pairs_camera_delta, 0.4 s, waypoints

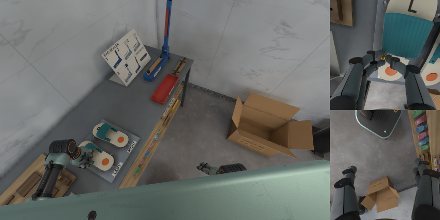R 222 328 648, -1 49 87, -63 -68 37, 126, tips 0 -75 146, 12 74 147, -12 74 147. L -419 282 756, -1 54 84, 32 -80 51, 0, tips 0 9 145, 12 -11 147, -12 -6 146. Base. Camera 1678, 0 -54 -84

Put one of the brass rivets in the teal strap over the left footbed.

R: position x=+0 y=+0 z=+0 index index_x=+0 index_y=+0 index_z=+0 middle middle_x=+0 middle_y=+0 middle_z=+0 | L: position x=+1 y=+7 z=+12 rotation rx=+0.1 ry=+0.0 rz=+0.1 grip=-1 thumb thumb_x=+0 thumb_y=-7 thumb_z=-3 index index_x=+0 index_y=+8 index_z=-3 middle middle_x=+0 middle_y=+4 middle_z=-2 | base forward=+0 left=+0 turn_left=+0.0
